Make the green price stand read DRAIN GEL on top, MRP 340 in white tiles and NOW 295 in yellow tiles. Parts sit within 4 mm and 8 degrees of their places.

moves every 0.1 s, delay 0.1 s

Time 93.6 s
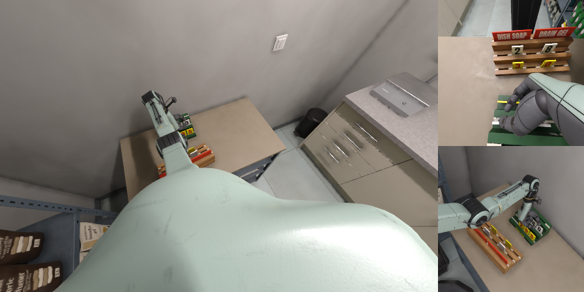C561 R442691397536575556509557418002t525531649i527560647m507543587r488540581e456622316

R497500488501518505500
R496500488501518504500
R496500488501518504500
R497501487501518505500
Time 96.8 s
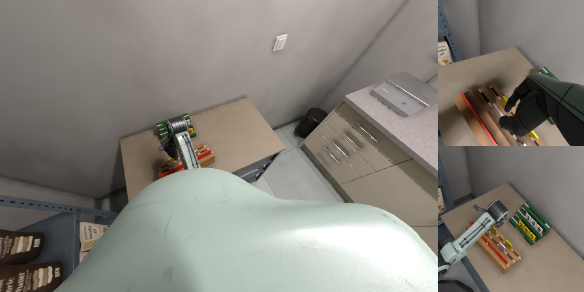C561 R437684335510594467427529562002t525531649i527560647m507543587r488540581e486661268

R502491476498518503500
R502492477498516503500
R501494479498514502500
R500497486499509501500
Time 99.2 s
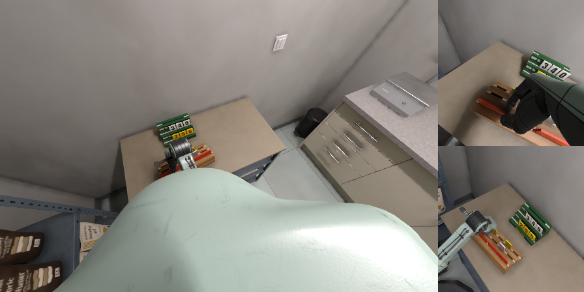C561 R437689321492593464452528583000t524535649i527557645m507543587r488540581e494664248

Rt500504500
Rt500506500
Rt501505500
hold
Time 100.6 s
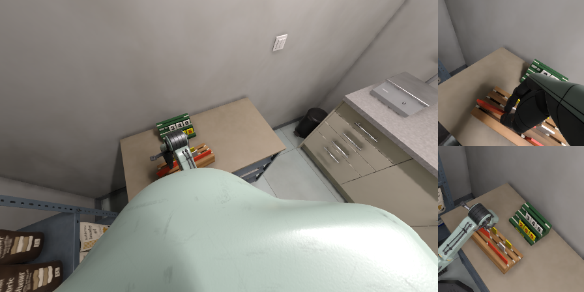C561 R435679325496594466443526578000t524536650i527556644m507543587r488540581e490663256

R488494523503482498500
R489495522504482497500
R490497522504482497500
R490499522504482497500
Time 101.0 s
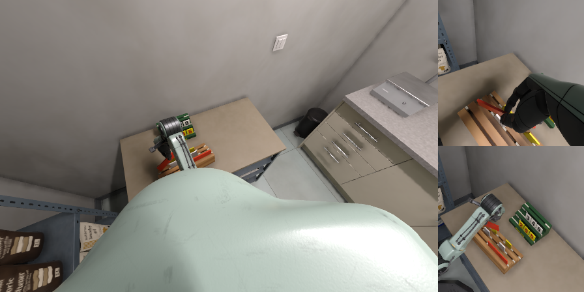C561 R430677335509595471425525561000t524536650i527556644m507543587r488540581e484660269

R491499522504483497500
R492499521504483497500
R493499520504483497500
R493499520504482497500
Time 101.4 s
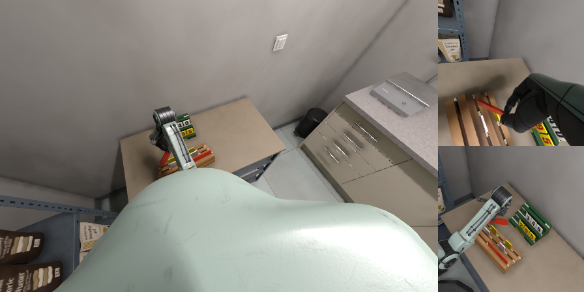C561 R427677346522596482411527537000t524536650i527556644m507543587r488540581e477655282

R493500520504482497500
R494500519503483496500
R495500519503483496500
R495500518504482496500
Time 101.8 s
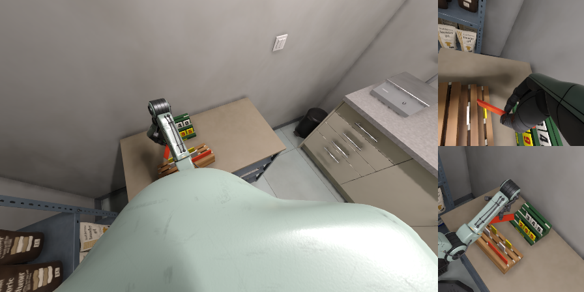C561 R424677355531595494406531514000t524536650i527556644m507543587r488540581e472650291

R496501517504482496500
R496500517503483496500
R497500517503483495500
R498500517503483495500
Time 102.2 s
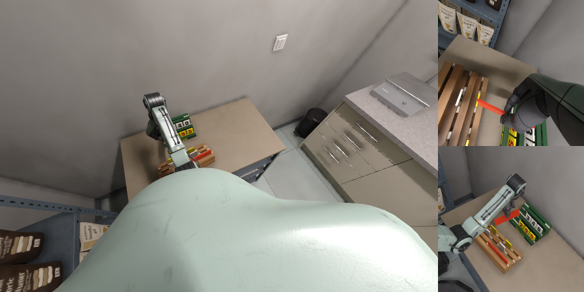C561 R423677364537592507408538490000t524536650i527556644m507543587r488540581e467644298

R498501516502482495500
R498500515502482495500
R498500514503483496500
R498500514503483496500
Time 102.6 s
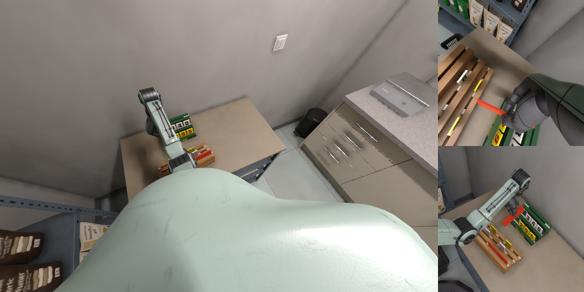C561 R422678370540590519416544470000t524536650i527556644m507543587r488540581e464640302

R499500514502482495500
R499500514502482495500
R499500514502483495500
R500500514501483495500
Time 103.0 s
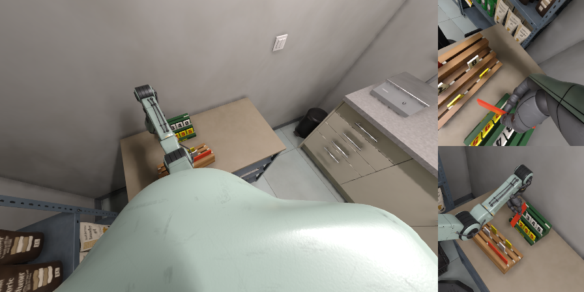C561 R422678377540586533430551450000t524536650i527556644m507543587r488540581e460635306

R500500513501482495500
R500500512501482495500
R501501511501482495500
R501500512501482495500
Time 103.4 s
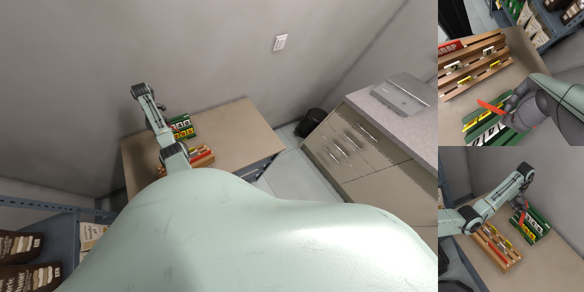C561 R422678383536582544450557434000t524536650i527556644m507543587r488540581e457630309

R501500512501483495500
R501500512501483496500
R502501511501482496500
R502501510500482496500
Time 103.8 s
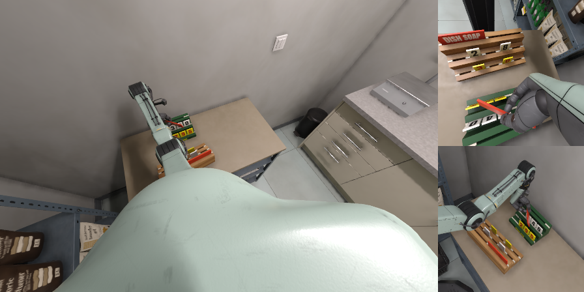C561 R422678390526579555477560424000t524536650i527556644m507543587r488540581e454626311

R501500510500482495500
R501500511500482496500
R502502510500482496500
R502502510500483496500
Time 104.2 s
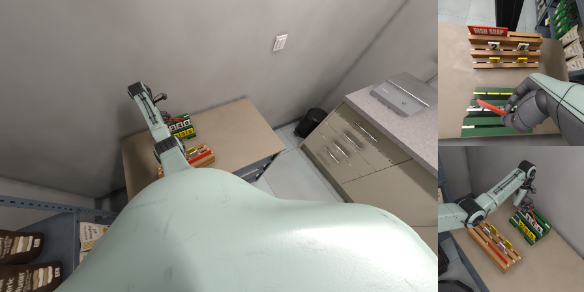C561 R422679395515578560502561421000t524536650i527556644m507543587r488540581e453624313

R502503510500482496500
R502503510500482497500
R501506510500484497500
R500509510500486497500
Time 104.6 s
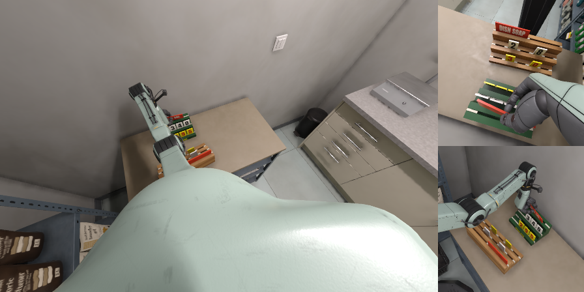C561 R422680399504578562524560423000t524536650i527556644m507543587r488540581e453624313

R500508507500491498500
R500504503
R500502501500499500500
hold
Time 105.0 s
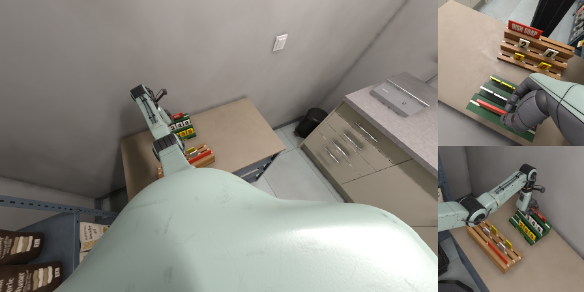C561 R422683401499578562534559426000t524536650i527556644m507543587r488540581e453622314

hold
hold
hold
R499503502500502500500
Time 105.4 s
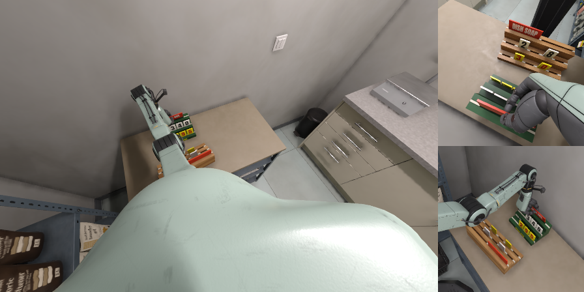C561 R422683401499578562534559427000t524536650i527556644m507543587r488540581e453622314

R498506503501504500500
R498507503
R498506502
R499505502
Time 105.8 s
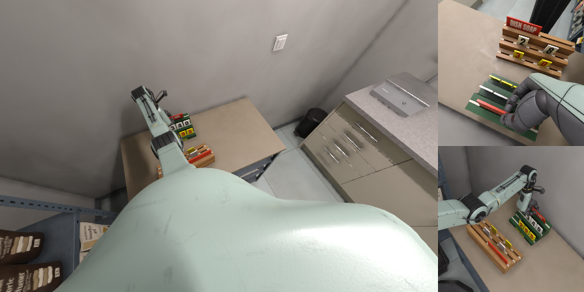C561 R421686403501578563531559426000t524536650i527556644m507543587r488540581e451620316

R499506502
R499505503
R498503505
R497503505
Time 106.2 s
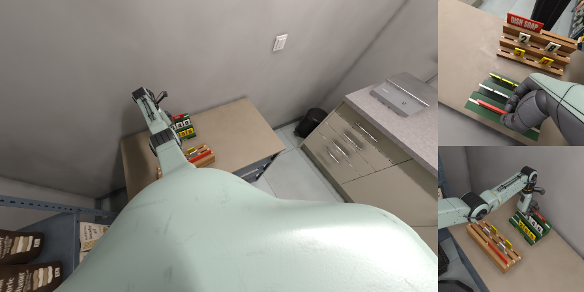C561 R421688404501578563531559426000t524536650i527556644m507543587r488540581e450617318

R498504504
R498503503
R499503503
hold
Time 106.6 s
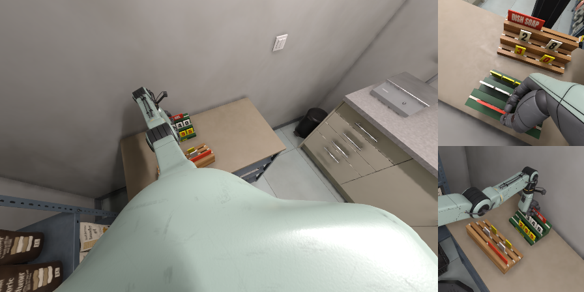C561 R420690406501578563531559426000t524535650i527555644m507543587r488540581e449613319

hold
hold
Rt502492500i500506503
Rt506486501
Rt506486501i500507503
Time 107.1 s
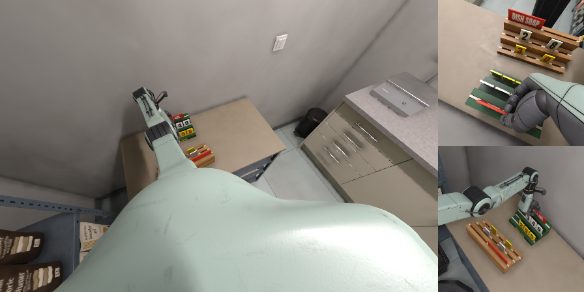C561 R420690406501578563531559426000t524533650i527556644m507543587r488540581e449612320

Rt502486500i500504502
Rt497489499
Rt495490499
Rt496495499i500501501
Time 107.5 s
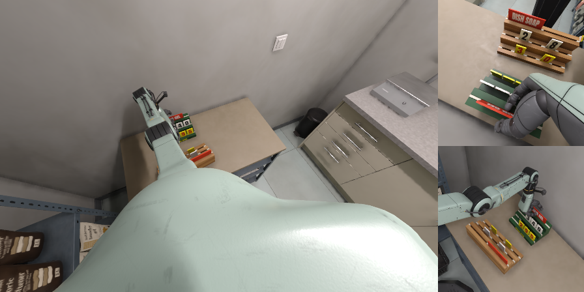C561 R420690406501578563531559426019t528516650i527564648m507543587r488540581e449612320

hold
Rt499501500i500501501
Ri500502501
Ri500502501
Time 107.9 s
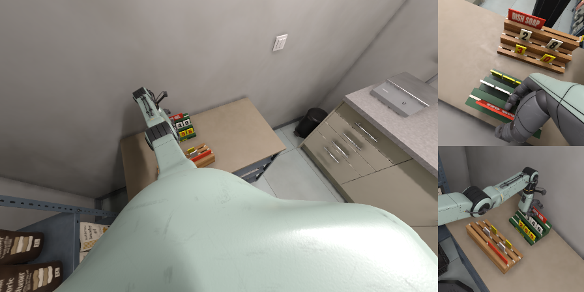C561 R420690406501578563531559426024t525511649i527565649m507543587r488540581e449612320

Rt500501500
R500499500
R500490500
R499480499
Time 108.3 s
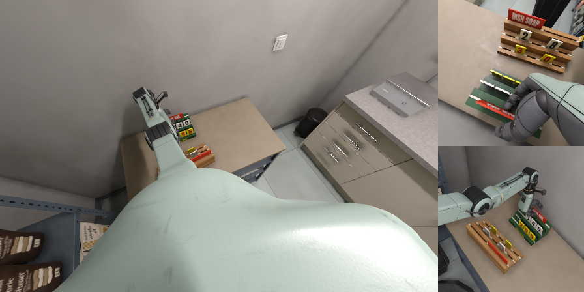C561 R420690406501578563531559426024t524512649i527567650m507543587r488540581e449612320

R493472492
R485469484
R476471476
R470476470
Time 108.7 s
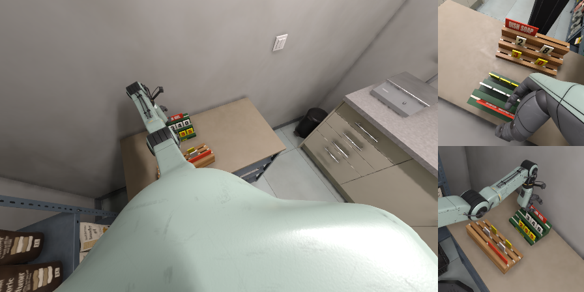C561 R415677401501578563531560426024t524512649i527567650m507543587r488540581e447618315

R467482466
R466485466
R466488466
R466489467
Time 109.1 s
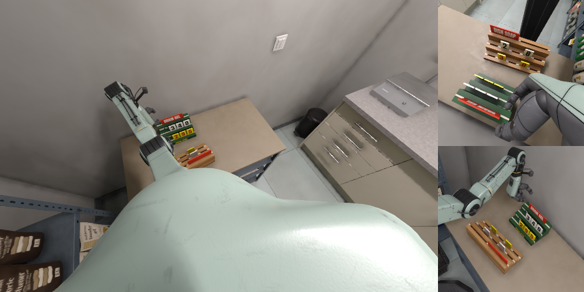C561 R403670389501578563531560426024t524512649i527567650m507543587r488540581e442620309

R472492472
R479495479
R489498489
hold
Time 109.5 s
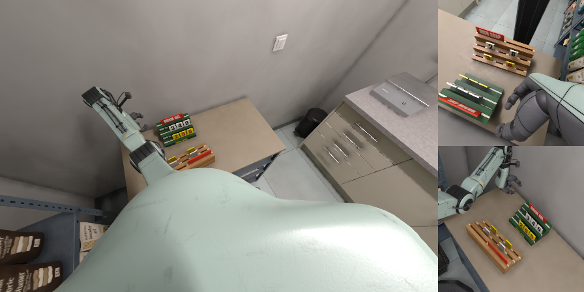C561 R391666377501578563531560426024t524512649i527567650m507543587r488540581e436620303

hold
hold
hold
hold
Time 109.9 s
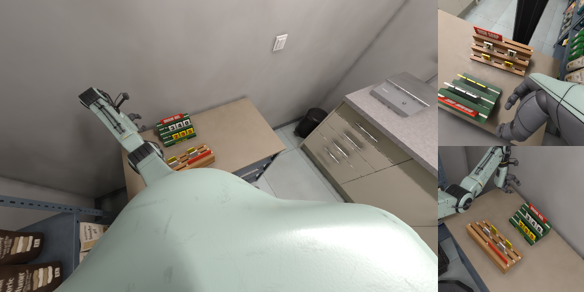C561 R390666376501578563531559426024t524512649i527567650m507543587r488540581e435620303

hold
hold
hold
hold
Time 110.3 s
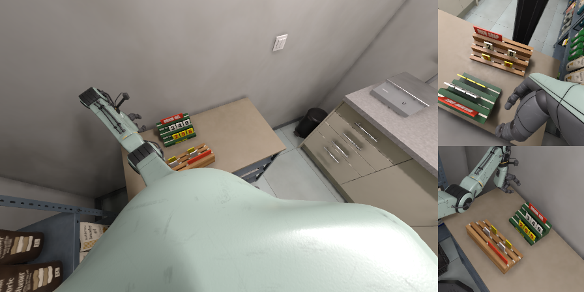C561 R390666376501578563531559426024t524512649i527567650m507543587r488540581e435620303

hold
hold
hold
hold
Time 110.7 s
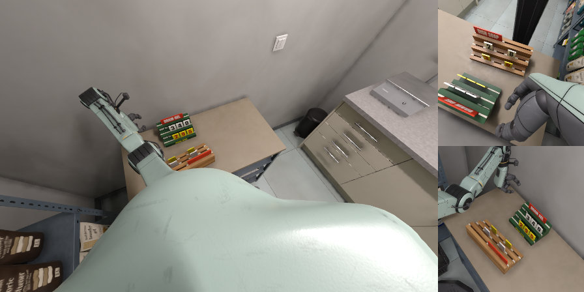C561 R390666376501578563531559426024t524512649i527567650m507543587r488540581e435620303

hold
hold
hold
hold
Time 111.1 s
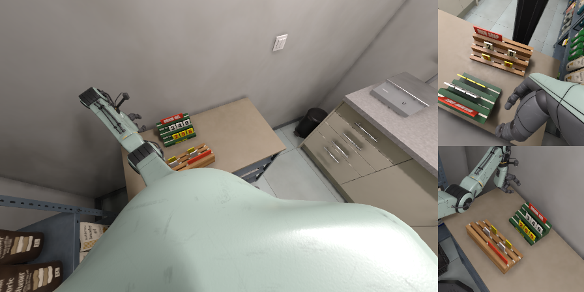C561 R390666376501578563531559426024t524512649i527567650m507543587r488540581e435620303

done
